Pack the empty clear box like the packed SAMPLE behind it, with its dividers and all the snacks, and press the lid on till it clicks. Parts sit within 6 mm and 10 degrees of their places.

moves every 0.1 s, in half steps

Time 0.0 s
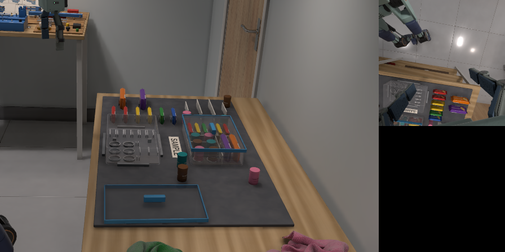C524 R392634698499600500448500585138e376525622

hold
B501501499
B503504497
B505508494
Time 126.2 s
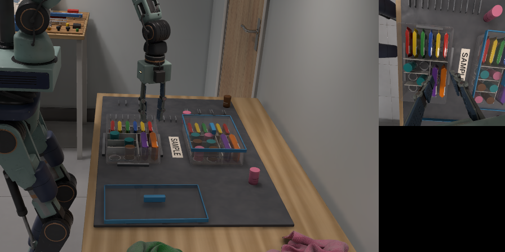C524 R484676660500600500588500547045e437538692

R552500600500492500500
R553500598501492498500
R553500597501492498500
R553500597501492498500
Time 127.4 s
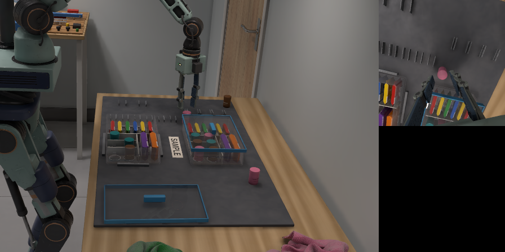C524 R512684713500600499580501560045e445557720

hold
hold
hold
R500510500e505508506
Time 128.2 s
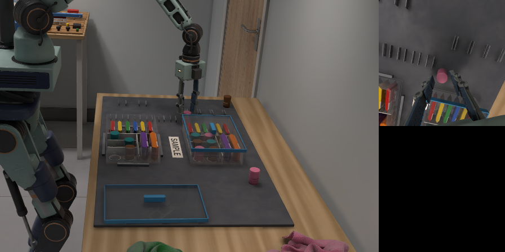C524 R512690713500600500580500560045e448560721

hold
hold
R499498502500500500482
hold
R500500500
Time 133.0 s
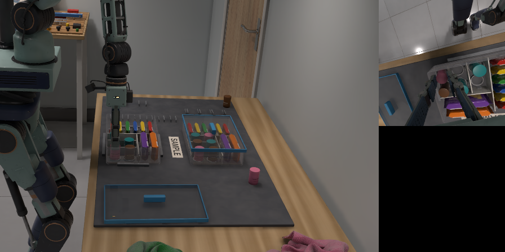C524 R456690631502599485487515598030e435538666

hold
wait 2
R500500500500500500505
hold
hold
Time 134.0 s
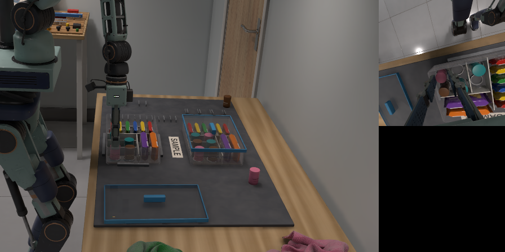C524 R456689631502599485487515598035e433537666

R500438500
R515430498501502498510
R555456489502504494500
R591486480504506493500
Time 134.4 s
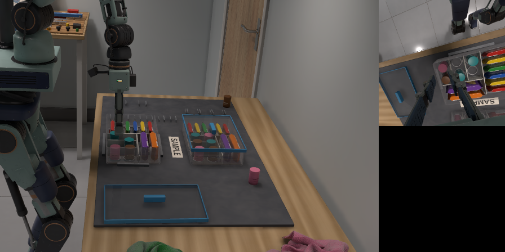C524 R461676630505599485489515598043e426531671

R606498479504506493500
R604500480503506490500
R604500480503506488500
R604500478505506489500
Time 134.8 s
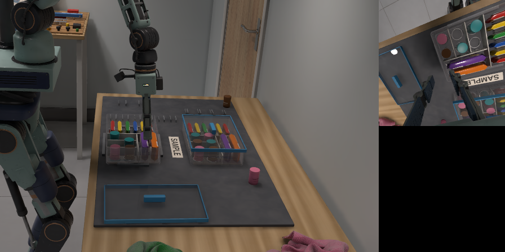C524 R484676625510599488494512599045e434537667

R606500479505508489500
R602500479503508488500
R602500479503506488500
R602500479503506488500
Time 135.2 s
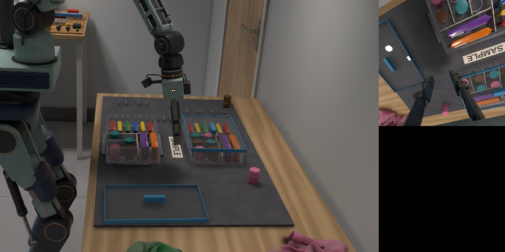C524 R504675621515598491500509600045e442546662

R604500478503506488500
R604500480503506488500
R604500480503506488500
R604500480503508488500
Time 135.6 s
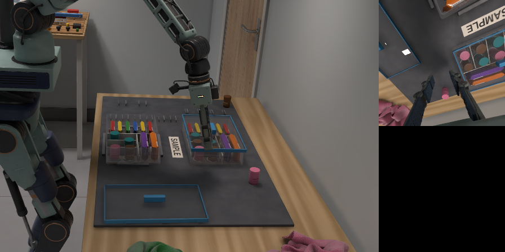C524 R530675616523597493506505600045e451559658

R604502480503508488500
R602508479503506488500
R604514478501506488500
R595524480501506488500
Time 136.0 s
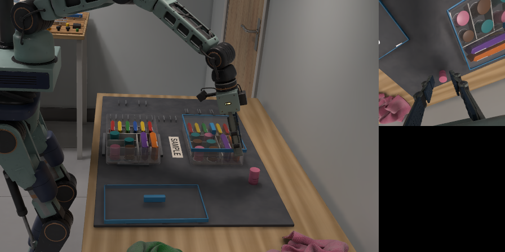C524 R553677611529595495511502599045e460578654

R577540485503504490500
R551544490502504492500
R524528495
hold
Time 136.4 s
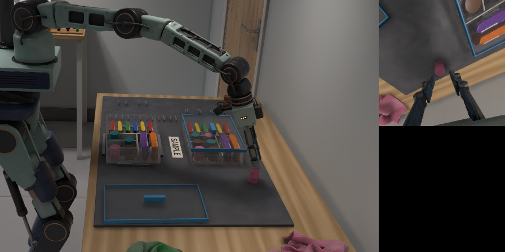C524 R564684609533594495514500599045e463600650

hold
hold
R499510498
R497520497
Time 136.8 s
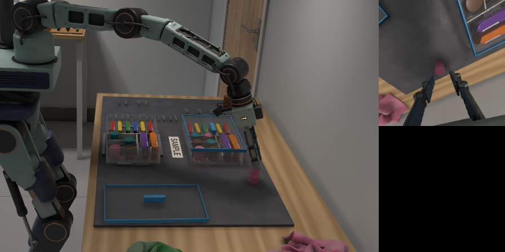C524 R564685609534594495514500599045e463600650

R497530497
R498532499
R500522500
hold
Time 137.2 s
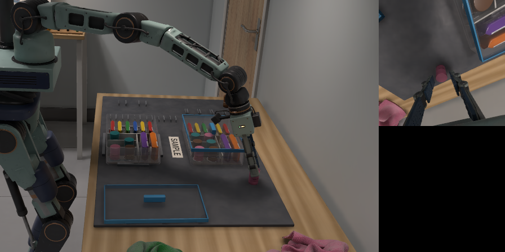C524 R564691609534594495514500599045e464603650

hold
R500500500500500500482
R500500500
hold
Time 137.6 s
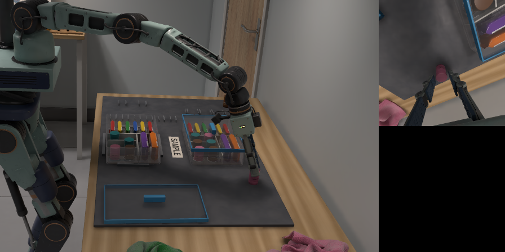C524 R564691609534594495514500599034e463603650

hold
hold
hold
R500486500
R500468500
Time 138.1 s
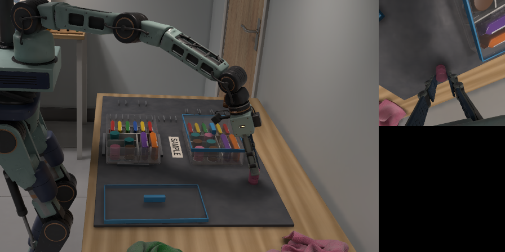C524 R564690609534594495514500599030e463602650

R500434500
R496414501
R476428510499494502500
R452456522499486502500
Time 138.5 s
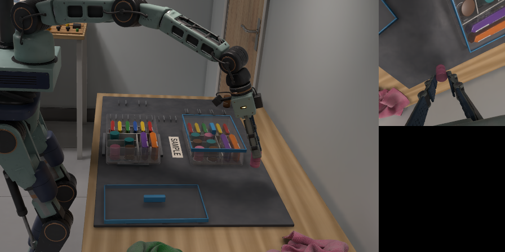C524 R562675609534594496513500599030e462588651

R438472528500480500500e468388518
R421480536500476500500e459394513
R407492542499472502500e449400504
R401498546499472502500e443412494
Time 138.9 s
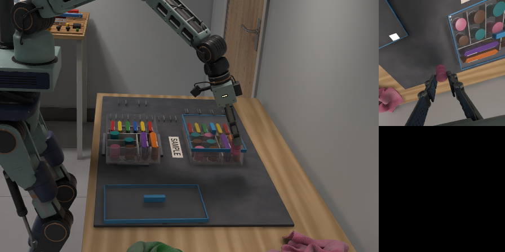C524 R545670617536593500495502600030e452563654

R401502546499472504500
R404502545499470504500
R402502545501470502500
R402502543501470502500
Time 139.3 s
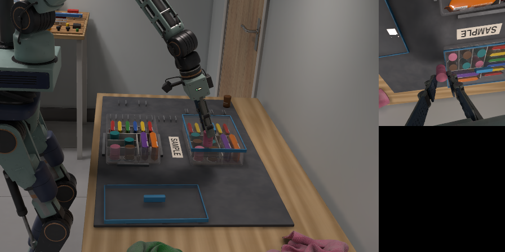C524 R527670626535593506476503597030e439548651

R402502545499470502500
R404502545499472502500
R404502545501470502500
R404502543501470502500
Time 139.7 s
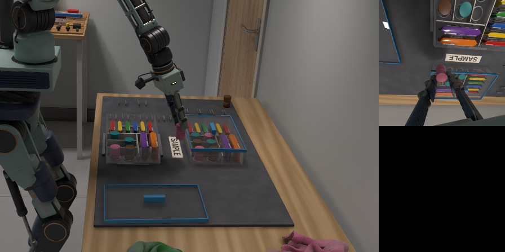C524 R503670637533594513453504588030e426539648

R402502543499470502500
R406500544500472500500
R404502545502472501500
R404504543499470502500
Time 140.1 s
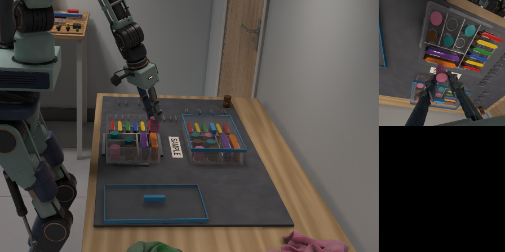C524 R482670646530594519435505576030e413533646

R407506542499470502500
R416512538499474502500
R438516528502482501500
R466512517502490501500
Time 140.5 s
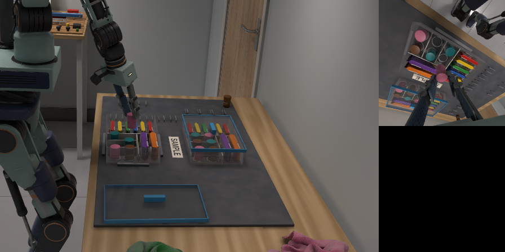C524 R464673655526594524422506562030e404530645

hold
hold
hold
hold
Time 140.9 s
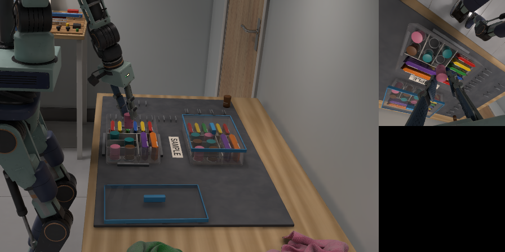C524 R463673655525594524421505561030e404531644

R500528500
R502558501502498501500
R502566499
R501560498
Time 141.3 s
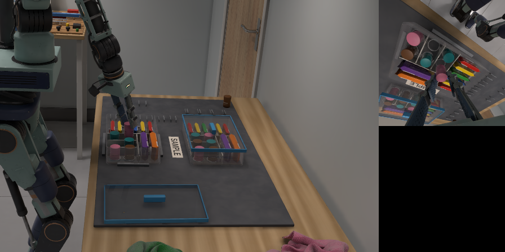C524 R463683655524594526420504560030e409538635

R499542502
R500526500
R501512498
hold
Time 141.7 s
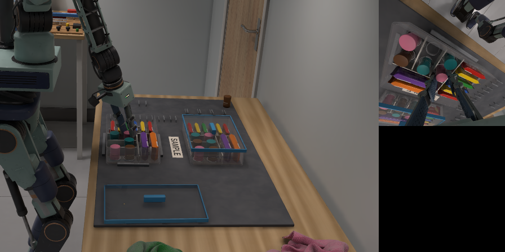C524 R463690655524594525420505560030e413544630

R500500500
hold
R500500500500500500510
R500500500500500500505
hold
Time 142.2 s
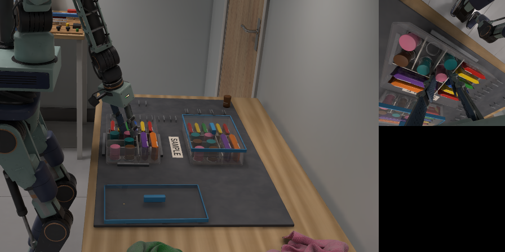C524 R463690655525594525420505560036e413543630

hold
R500498500
R500486500
R500470500
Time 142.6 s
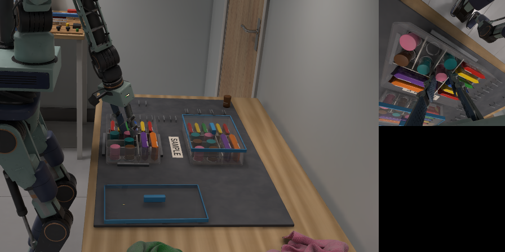C524 R463689655525594525420505560035e412542631

R500444500e474454549
R505428506500502500510e468442568
R529448537500506500500
R557476569499510502500
